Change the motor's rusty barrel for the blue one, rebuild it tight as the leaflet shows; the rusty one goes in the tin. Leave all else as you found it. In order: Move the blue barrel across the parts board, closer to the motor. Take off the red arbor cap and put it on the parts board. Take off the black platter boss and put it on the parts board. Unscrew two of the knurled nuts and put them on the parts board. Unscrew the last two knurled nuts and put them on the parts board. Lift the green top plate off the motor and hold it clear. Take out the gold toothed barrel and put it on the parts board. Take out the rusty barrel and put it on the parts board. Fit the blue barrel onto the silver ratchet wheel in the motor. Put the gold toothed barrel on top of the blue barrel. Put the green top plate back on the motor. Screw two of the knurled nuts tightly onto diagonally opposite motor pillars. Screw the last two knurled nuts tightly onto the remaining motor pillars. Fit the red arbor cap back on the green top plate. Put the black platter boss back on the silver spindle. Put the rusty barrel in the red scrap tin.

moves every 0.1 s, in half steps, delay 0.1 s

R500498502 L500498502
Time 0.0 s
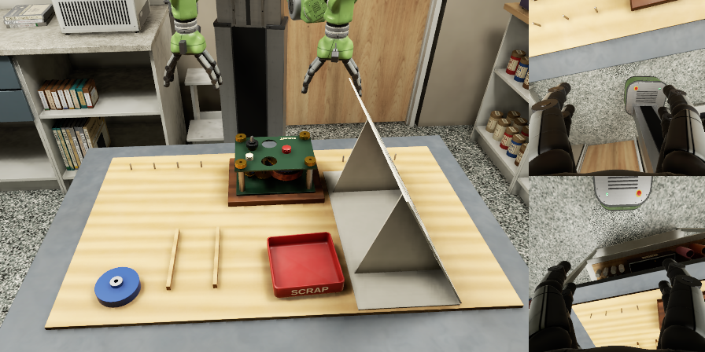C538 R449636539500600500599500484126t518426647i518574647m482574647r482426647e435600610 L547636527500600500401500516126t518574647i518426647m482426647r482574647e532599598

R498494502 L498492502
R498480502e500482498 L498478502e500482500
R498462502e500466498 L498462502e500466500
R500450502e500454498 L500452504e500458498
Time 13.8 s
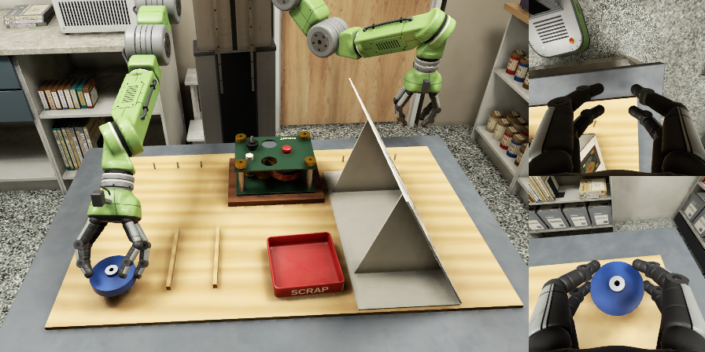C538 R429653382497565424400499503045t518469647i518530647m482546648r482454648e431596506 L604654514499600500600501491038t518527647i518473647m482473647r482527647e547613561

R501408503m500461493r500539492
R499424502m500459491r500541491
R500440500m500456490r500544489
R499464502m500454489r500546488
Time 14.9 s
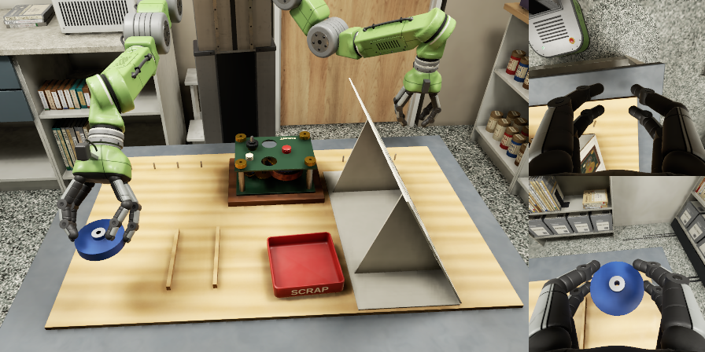C538 R430631382497565424400499503046t518469647i518531647m482546648r482454648e432589507 L604654514499600500600501491038t518527647i518473647m482473647r482527647e547613561

B483507500
B470513499
B464516499
B468515500
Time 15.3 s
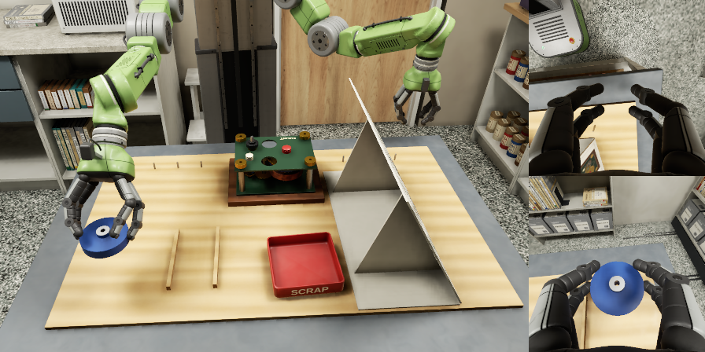C538 R431633387497565424400500503046t518469647i518531647m482546648r482454648e433590514 L605654519500600501600500491038t518527647i518473647m482473647r482527647e548613568

B481509500
hold
hold
hold
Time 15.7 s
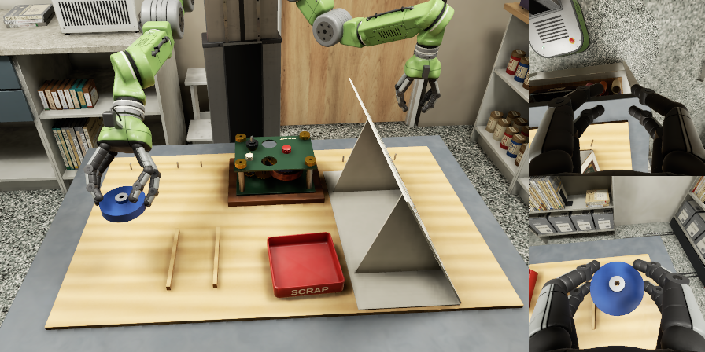C538 R435628401497564423400499504046t518469647i518531647m482546648r482454648e436589523 L609654533499600499600501491038t518527647i518473647m482473647r482527647e551613577

hold
hold
hold
hold
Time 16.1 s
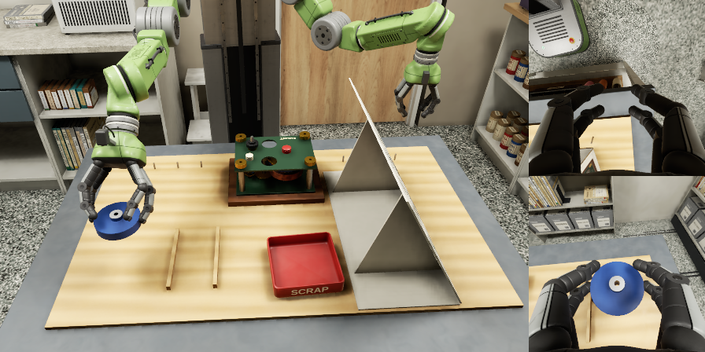C538 R433632396497565424400500504046t518469647i518531647m482546648r482454648e436590523 L608654528500600501600501491038t518527647i518473647m482473647r482527647e551613576

hold
hold
hold
R498500499
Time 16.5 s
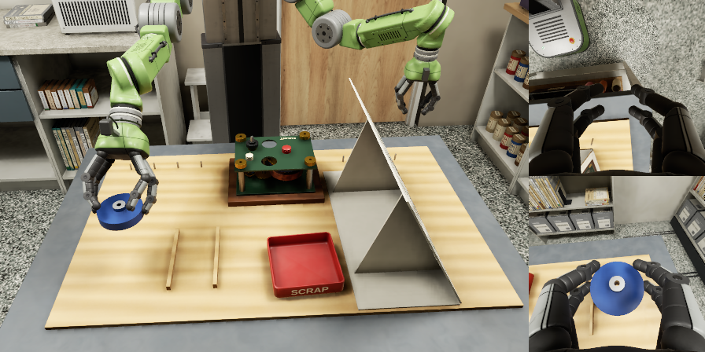C538 R434630398497565424400499504046t518469647i518531647m482546648r482454648e436589523 L608654530499600500600501491038t518527647i518473647m482473647r482527647e551613576

hold
hold
R500510538502488501500 L477502486
R501532566504476499500 L453506459
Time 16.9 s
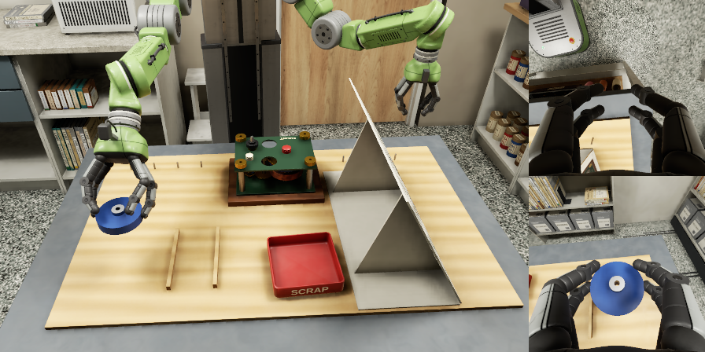C538 R434631398497565424400499504046t518469647i518531647m482546648r482454648e436590523 L608654529499600500600501491038t518527647i518473647m482473647r482527647e551613577

R500550587504468499500 L435506442
R501548591503462499500 L434506439501502498500
R500554599501460498500 L444506449
R500552597498460499500 L459504465
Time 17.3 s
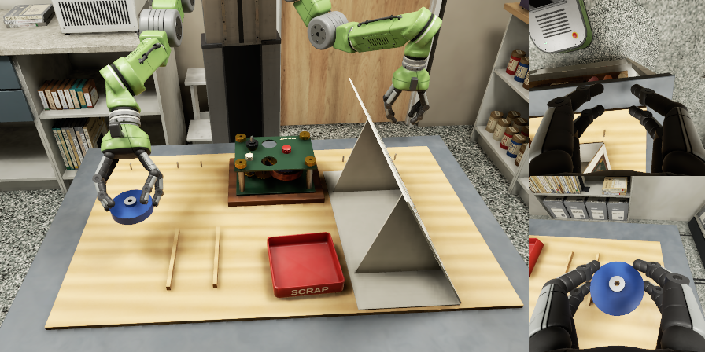C538 R435640414513567427402500482046t518469647i518531647m482546648r482454648e433597537 L596656518500600501600500490038t518527647i518473647m482473647r482527647e548613575

R504560594496462499500 L479500482
R504562580495468496500
R501566551497480497500
R501562522
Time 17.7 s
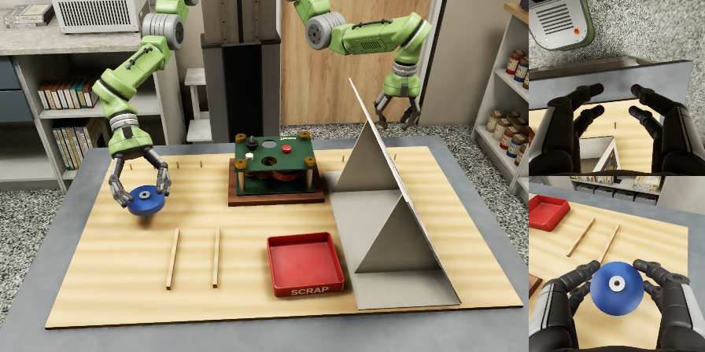C538 R436653433532565431410500457046t518469647i518531647m482546648r482454648e431605551 L591656513500600501600500490038t518527647i518473647m482473647r482527647e546613573

R500548506 L500500500
R499532504
R499512504
hold
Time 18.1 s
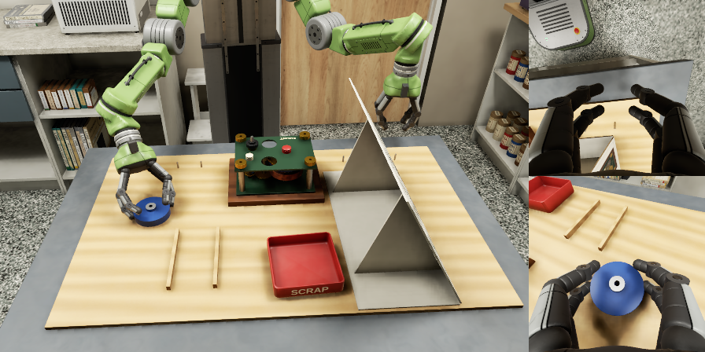C538 R436664435535564432411500454046t518469647i518531647m482546648r482454648e430608552 L591657513500600501600500490038t518527647i518473647m482473647r482527647e547613573

R500500506
hold
hold
hold
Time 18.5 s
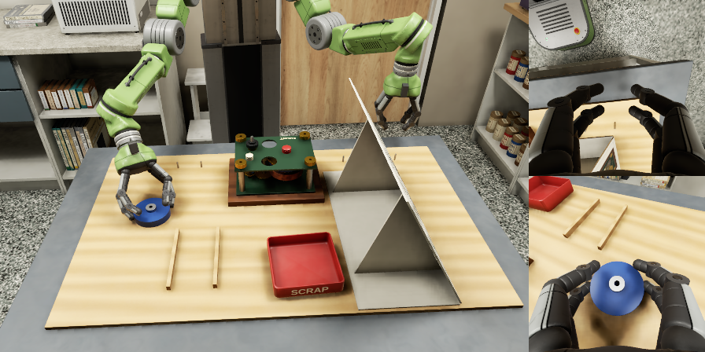C538 R436664435535564432411500454046t518469647i518531647m482546647r482454648e430608552 L591656513500600500600500490038t518527647i518473647m482473647r482527647e547613573

hold
Rt500496500i500505500m500452486r500548486
Rt500488500i500512500m500458489r500542489
Rt500483500i500517500m500463492r500537492
Rt500481500i500519500m500469495r500531495
Rt500484500i500517500m500474497r500526497
